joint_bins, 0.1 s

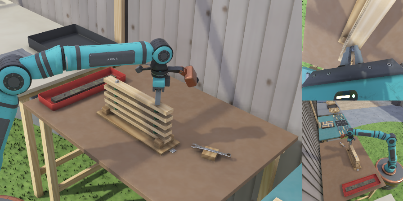R joints 41 17 74 0 89 18, 636 -506 208, 0 1 -100, 86 51 0, 12. Camera -587 -1222 1052, 73 45 -51, 54 -84 3

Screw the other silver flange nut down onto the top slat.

128 128 128 128 128 169 17
